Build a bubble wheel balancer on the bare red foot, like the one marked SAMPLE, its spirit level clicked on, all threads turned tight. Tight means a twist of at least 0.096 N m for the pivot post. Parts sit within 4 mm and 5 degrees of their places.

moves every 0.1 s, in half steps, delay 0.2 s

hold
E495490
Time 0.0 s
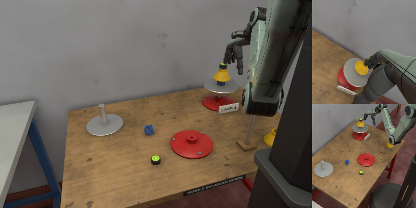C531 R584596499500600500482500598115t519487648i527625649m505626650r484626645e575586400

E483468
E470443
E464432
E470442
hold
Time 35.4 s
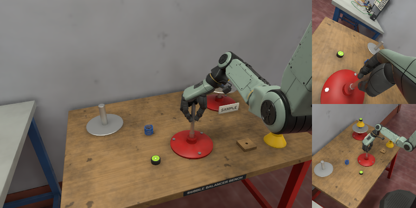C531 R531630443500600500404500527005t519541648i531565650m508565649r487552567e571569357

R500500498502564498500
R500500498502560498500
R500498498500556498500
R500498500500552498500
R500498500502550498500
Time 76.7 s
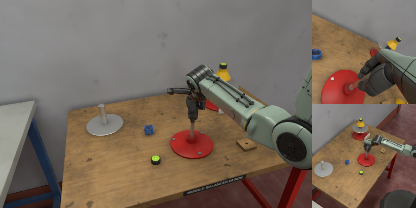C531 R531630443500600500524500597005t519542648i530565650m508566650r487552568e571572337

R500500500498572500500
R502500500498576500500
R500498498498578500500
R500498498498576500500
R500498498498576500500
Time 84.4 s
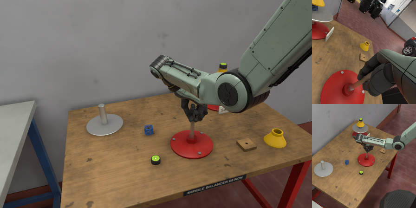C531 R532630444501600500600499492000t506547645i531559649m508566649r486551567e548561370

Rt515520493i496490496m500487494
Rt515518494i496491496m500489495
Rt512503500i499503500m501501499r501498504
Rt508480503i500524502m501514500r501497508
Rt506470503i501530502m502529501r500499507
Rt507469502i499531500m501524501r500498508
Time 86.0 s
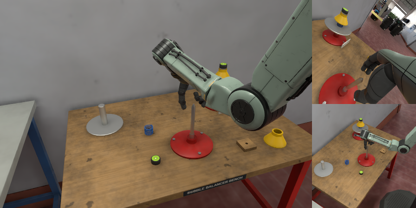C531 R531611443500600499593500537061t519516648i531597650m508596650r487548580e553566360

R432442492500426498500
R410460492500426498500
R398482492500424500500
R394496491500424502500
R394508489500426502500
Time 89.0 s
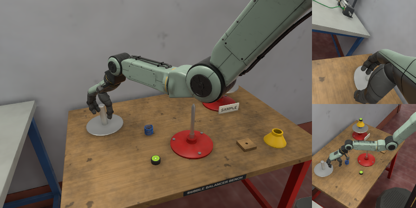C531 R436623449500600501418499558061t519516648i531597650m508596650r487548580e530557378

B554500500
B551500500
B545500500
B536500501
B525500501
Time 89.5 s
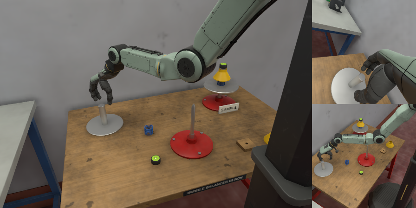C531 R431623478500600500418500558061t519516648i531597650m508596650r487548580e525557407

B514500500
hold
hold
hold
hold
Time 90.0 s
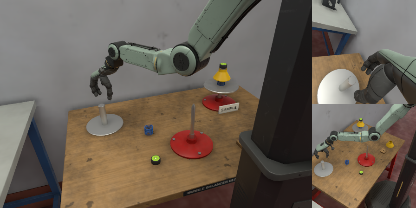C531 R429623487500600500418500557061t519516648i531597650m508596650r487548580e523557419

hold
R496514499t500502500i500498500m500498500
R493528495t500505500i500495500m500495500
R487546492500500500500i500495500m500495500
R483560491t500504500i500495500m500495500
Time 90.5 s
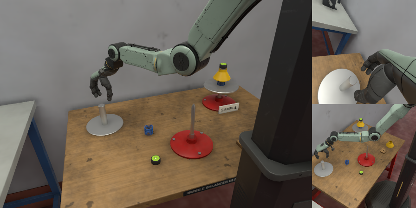C531 R428625486500600500418500557059t519517648i531596650m508595650r487548580e522557419

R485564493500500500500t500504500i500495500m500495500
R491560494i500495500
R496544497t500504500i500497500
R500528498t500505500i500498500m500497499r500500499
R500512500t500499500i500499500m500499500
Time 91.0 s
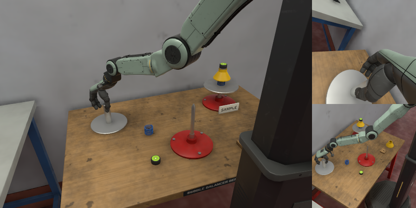C531 R425641484501600500418501557045t520523649i531587650m508587650r487548580e516552422

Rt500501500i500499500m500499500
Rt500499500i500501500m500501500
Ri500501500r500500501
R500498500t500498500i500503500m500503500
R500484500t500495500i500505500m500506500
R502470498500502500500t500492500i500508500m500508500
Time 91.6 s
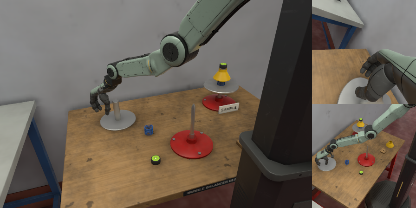C531 R425643484500600500418500557042t520525649i531587650m508586650r487548579e514550423

R502454498500504500500t500493500i500507500m500507500
R500444500500504500500
R502446502498504500500
R505456505498506500500
R520466514500506498500
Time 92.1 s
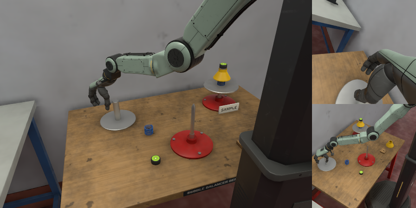C531 R425634484500600500419500559059t519517649i531595650m508596650r487548580e519554419

R537470523500506498500
R555470534500506500500
R566472540500506500500
R564482540498504500500
R553494534498504500500
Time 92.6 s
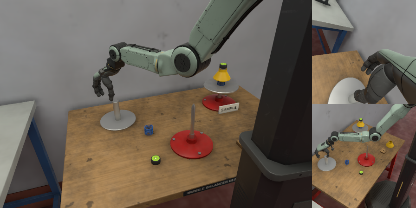C531 R433624489500600500423500564060t519517649i531596650m508596650r487548580e525558418

R534506524
R518514511500502498500
R508510503
hold
hold
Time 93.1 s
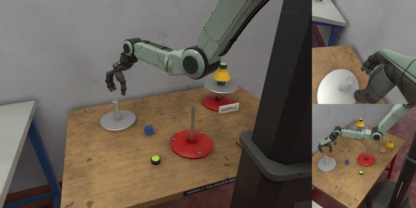C531 R445623497500600499425500566060t519517649i531596650m508596650r487548580e531560419

hold
R494514497t500505500i500497500m500497500
R489528494t500506500i500495500m500495500
R483546491t500506500i500495500m500495500
R480558488t500504500i500495500m500495500
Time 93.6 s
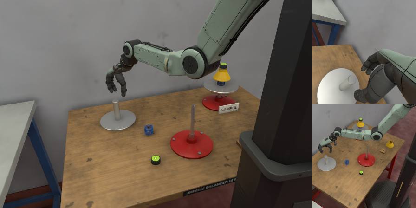C531 R445625497500600500425501566056t519519649i531594650m508595650r487548580e530560419

R484562489t500503500i500495500m500495500
R489558494i500499500m500499500r500500499
R495544495502500502500t501511498i499495499m500495499r500500497
R498528498t500501500i500499500m500499500r500500499
R500514498t500504500i500497500m500497500
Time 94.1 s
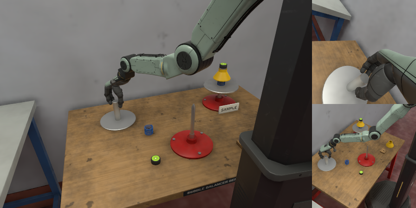C531 R441641494501600499425501566044t520525649i531588650m508588650r487548580e526557421

Rt499496501i500501501m500501501r500500502
Ri500501500r500500501
hold
Rt500502500i500498500m500498500
Rt500505500i500496500m500494500
Rt500505500i500496500
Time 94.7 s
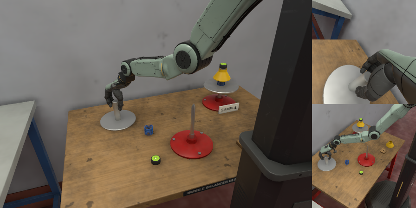C531 R440643494500600500425500566041t519526649i530586650m508586650r487548580e525557422

Rt500504500i500495500m500494500
Rt500504500i500496500m500494500
Rt500499500i500495500m500494500
Ri500495500m500499500
Ri500495500m500500499
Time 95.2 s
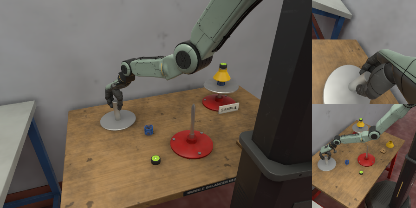C531 R441643494500600500425500566027t520532649i530579650m508578650r487548580e525557422

Rt500501500i501500500m500498499
Rt501515497i499494498m500491497r500500498
R502500500t502527492i498488496m499486495r500500496
Rt502528491i498487496m499485494
R500496500t502527491i498486496m499485494r500500496
R502486500500502500500r500500497
R504472501500504500500t502528491m500484494r500500497
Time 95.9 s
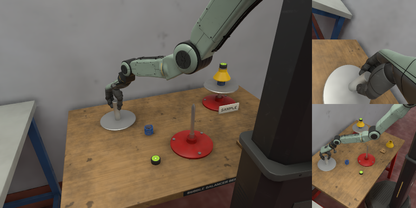C531 R441643494500600500425500566023t520534648i531576650m508576650r487548576e525557422

R516452499500508500500t503532488i498484494m500483492r500501497
R535440496500510500500t504536486i497483493m499481491r500501497
R556434492500510500500t504538485i497482493m498480490r500501497
R565434491500510500500t504537485r500501497
R575434491500512500500
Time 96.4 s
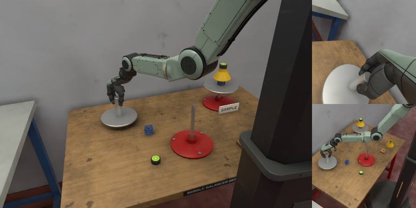C531 R445636494500600500429500570022t520534648i531575650m509575650r487549571e530561417

R583434489500512498500
R588434487500514498500r500502499
R588434487498514498500
R590436488498512498500
R590436488498512500500
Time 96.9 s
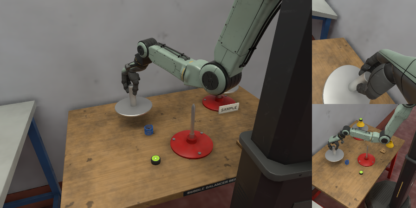C531 R466619491500600501437499578021t520534648i531575650m507575650r487551568e546568405

R592438488498514500500
R592438488500514498500
R592440488500512498500
R594442488498512498500
R596444489498514498500
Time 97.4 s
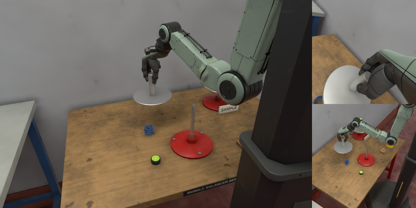C531 R491603487499600500448499585021t520534648i532575650m507575650r487552567e557571395

R592446488500514498500
R583452489500512498500
R573462491498510498500t502536486
R554476493498508498500
R535488496
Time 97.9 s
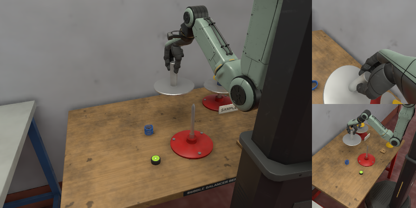C531 R516589484499600500459499591021t520534648i532575650m507575650r487552567e563572388

R519496497500502498500
R506496499
hold
hold
hold
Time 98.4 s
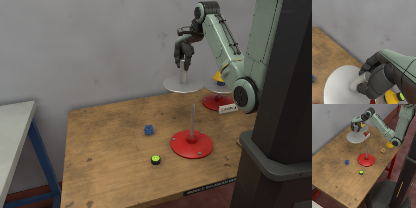C531 R524587483500600500462500593021t519534648i532575650m506575650r487552567e564572385

B495500500
B485500500
B472500500
B461500500
B453500500
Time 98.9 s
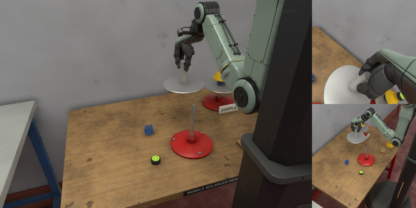C531 R525588481500600500462500593021t519534648i532575650m506575650r487552567e564572383

B449500500
B449500500
B454500500
B463500500
B474500500
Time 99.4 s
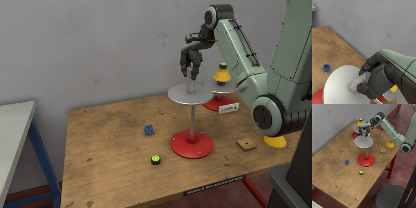C531 R529587455500600500462500593021t519534648i532575650m506575650r487552567e569572358

B487500499
hold
hold
hold
hold
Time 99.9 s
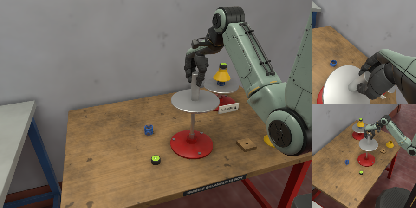C531 R532587443500600500462500593021t519534648i532575650m506575650r487552567e571572346

hold
R499498494
R496506497
R496512499
R496514499
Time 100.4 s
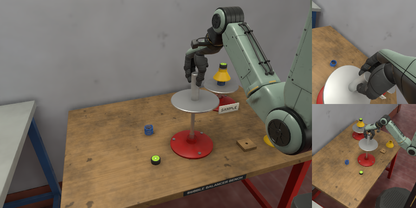C531 R532587443500600500462500593021t519534648i532575650m506575650r487552567e571572346

R499518496
R501524496
R500536498
R500548500
R500558500
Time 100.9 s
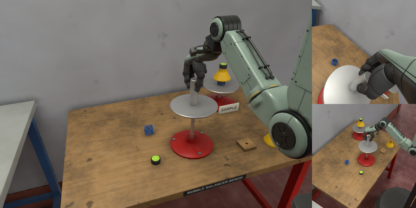C531 R531594443500600500462500593021t519534648i532575650m506575650r487552567e572572343

R500558498
R500552498
R500542498
R500530498
R500520498
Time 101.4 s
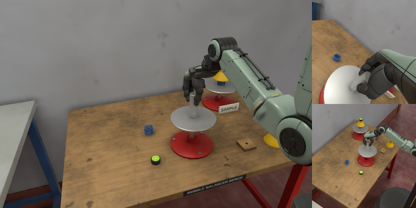C531 R531608443501600500462500593021t519534648i532575650m506575650r487552567e574572338

R500508498
hold
Rt502536486m501479490
hold
R498500498t501528490i497486495m500484492
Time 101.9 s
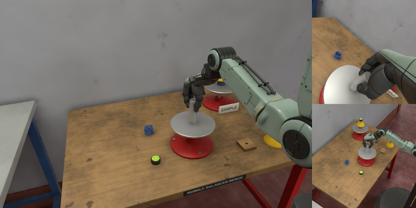C531 R531616443500600500462500593021t519534648i531575650m506575650r487552567e575572337

R498500498t501510498i499496499m498494498
Rt502500500i500501500m498499500
Rt502500500i500501500m499500500
Rt502500500i500501500m499500500
Ri500501500m499500500
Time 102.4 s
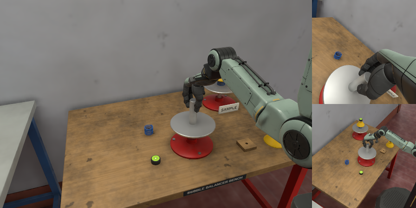C531 R531616443500600501462500593024t518533649i532575650m508577651r487552567e575572337

R500496500t501498499i500503500m499502499
R500484500500498500500t501495500i499508500m500507499r500498503
R498470500t500492500i499510500m501511499r500497507
R496452501t500491500i499511500m501511499r500497508
R493440505500498500500t500491500i500510500m501510500r500499507
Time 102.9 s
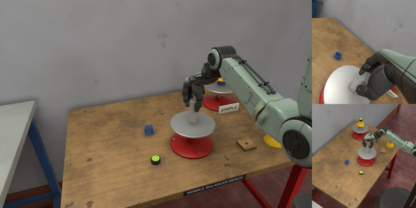C531 R531615443500600500462500593029t519531648i532578650m506579650r487552568e574572337

R479448513t500490500i500511500m501509500r500500505
R464468520498498500500t500490500i500511500m501510500r500500503
R446492531498496500500t500491500i500509500m500509500r500500502
R430516538
R422536541500498500500
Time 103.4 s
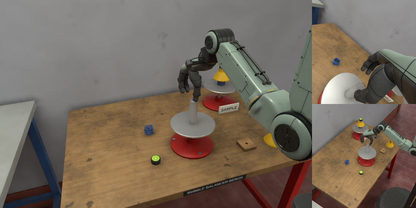C531 R526602445500600500460500592063t519515648i531598650m508597650r487549579e572572344

R419550542502496502500
R422560541502496502500
R426566540
R432572537502498502500
R437574533502496502500
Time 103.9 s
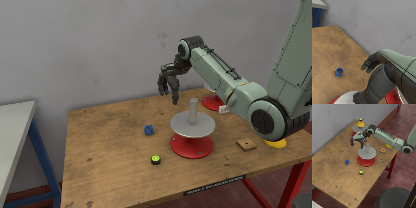C531 R505612456501600500457501590074t519510648i531603650m508603650r487549579e564571358

R450568528
R464560520
R480546511
R491532505502498500500
R498516502
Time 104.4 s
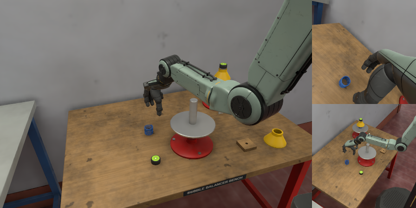C531 R490631465501600499456501590074t519509648i531603650m508603650r487549580e555568369

R502504500502500502500
hold
hold
R496510499t500503500i500498500m500498500
R492522499t500507500i500494500m500495500
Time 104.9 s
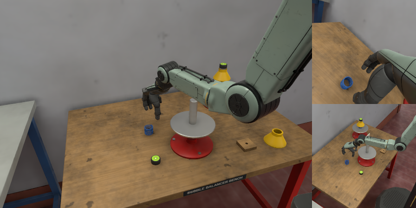C531 R489635465500600500455500589074t519509648i531603650m508603650r487549580e555568370

R486534500
R482546499t500505500i500495500m500495500
R480556498t500504500i500495500m500495500
R482560497t500499500i499500500m500499500
R488556498t500507500i499496500m500497500r500500499
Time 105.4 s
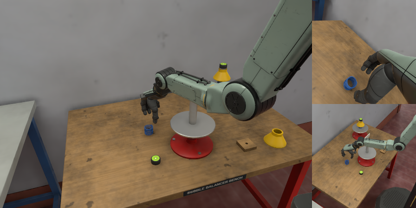C531 R486642465500600500455500589062t519516649i531597650m508598650r487549580e552567372

R494546499t500501500i500499500m500499500r500499500
R498532500t500503500i500498500m500498500
R500520500t500499500r500500501
R500510500t500499500
hold
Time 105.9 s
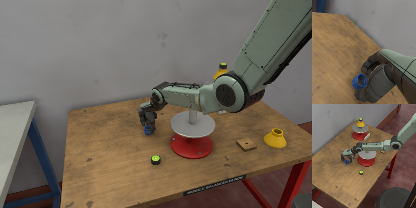C531 R483656465500600500455500589054t519520649i531593650m508594650r487548579e548564377

hold
Rt500501500i500499500m500499500
Rt500505500i500495500m500495500
hold
Rt500504500i500495500m500495500
Rt500504500i500495500m500495500
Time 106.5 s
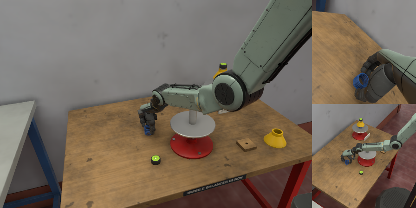C531 R483658465500600500455500589049t519522649i530590650m508590650r487548580e547564377

Rm500495500
Rt500504500i500495500m500495500
Rt500504500i500495500m500495500
Rt500501500i501500500m501500500
Rt500505499i500499499m500499499r500500499
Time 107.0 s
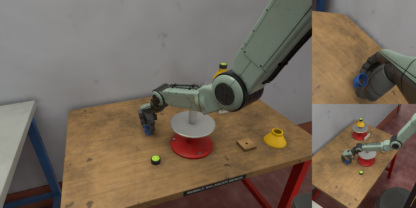C531 R483658465500600500455500589039t520526649i530584650m508584650r487548580e547564377

Rt501510498i499497499m500497498r500500496
Rt501513497i499494499m500494498
R500498500r500500496
R500486500i499493499m500493499r500500497
R502470500r500500497
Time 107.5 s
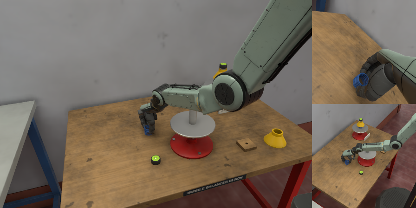C531 R483658465500600500455500589036t520528648i531583650m508583649r487548576e547564377

R504452499500502500500r500500497
R507438497r500501497
R514424492
R522416490498502498500t501512498r500501497
R533414486
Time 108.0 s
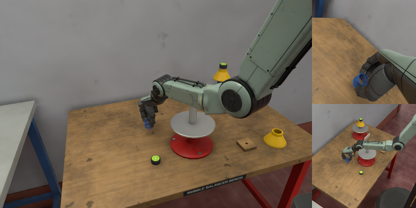C531 R484648464500600500456499590036t520528648i530583650m508583650r487549572e551566373

R539412485498502500500
R546414480500502500500r500501498
R551416477500502500500
R557422476498502498500
R559424474498502498500
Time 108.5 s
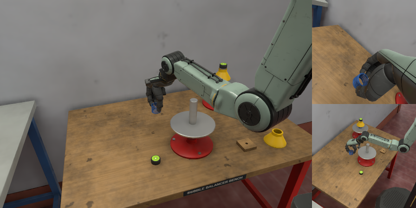C531 R494622460500600501458499591036t520528648i530582650m508582650r487550568e559570364

R564428473498504500500
R566432471
R570438470498502498500
R575444469498502498500
R573456468
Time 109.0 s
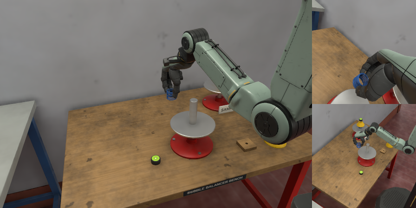C531 R510603453499600501460499592036t520528648i530582650m508582650r487551567e566572355

R566470469498502500500
R555490475
R542508483498502498500
R524518490498502498500
R511522496
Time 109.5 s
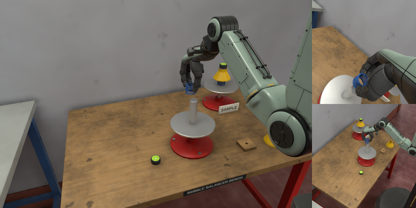C531 R529593444499600501461499592036t520528648i530582650m508582650r487551567e572572345

R504514499
R502506500
hold
hold
R498504500
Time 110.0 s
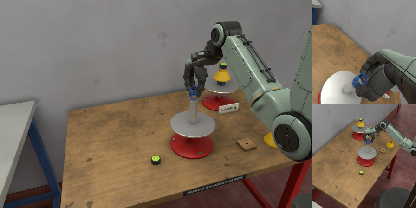C531 R532597443500600500462500592036t520528648i530582650m508582650r487551567e573572342

R498508500
R498512500
R500516500
R500520500
R500526500
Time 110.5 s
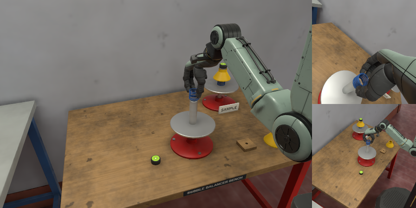C531 R531599443500600500462500593036t520528648i530582650m508582650r487551567e573572341

R500538500
R500550500
R500562500
R500572498
R500570498
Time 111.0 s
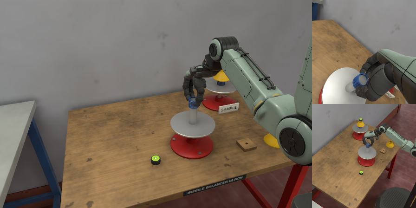C531 R531610443500600500462500592036t520528648i530582650m508582650r487551567e574572339

R500562500
R500550500
R500534500
R500518500
hold
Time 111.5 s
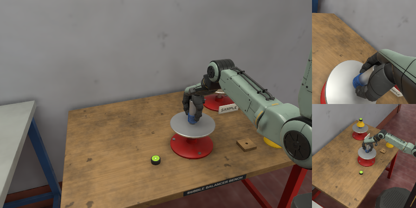C531 R531627443500600500462501592036t520528648i530582650m508582650r487551567e575572336

hold
hold
Rt500512498i500495499m499494498r500501500
R500500500500502500500t500506499i500498499m500497499
Rt501500500i499500500m501500500r500499500
Rt500499500i500501500m500501500r500499500
